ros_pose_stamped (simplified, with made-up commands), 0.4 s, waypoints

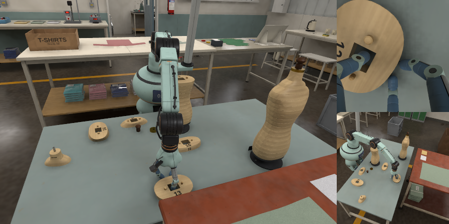R 628 -156 16, -1 0 -100, -100 -9 1, 46, tips 0 -51 147, 18 11 147, -18 11 146. Base. Camera 1167 -352 635, -82 28 -49, 31 95 3
pose: {position: {x: 0.6284, y: -0.1563, z: 0.0164}, orientation: {x: 0.739, y: -0.674, z: -0.005, w: 0.006}}
gripper: {position: 0.0461}
thumb: {thumb_x: 0.0000, thumb_y: -0.0509, thumb_z: 0.1469}
index: {index_x: 0.0185, index_y: 0.0108, index_z: 0.1466}
middle: {middle_x: -0.0180, middle_y: 0.0106, middle_z: 0.1461}
base: {forward: 0.0000, left: 0.0000, turn_left: 0.000}

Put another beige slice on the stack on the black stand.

pose: {position: {x: 0.6286, y: -0.1563, z: 0.0168}, orientation: {x: 0.739, y: -0.674, z: -0.004, w: 0.005}}
gripper: {position: 0.0357}
thumb: {thumb_x: 0.0000, thumb_y: -0.0448, thumb_z: 0.1469}
index: {index_x: 0.0145, index_y: 0.0078, index_z: 0.1466}
middle: {middle_x: -0.0137, middle_y: 0.0084, middle_z: 0.1465}
base: {forward: 0.0000, left: -0.0002, turn_left: 0.000}
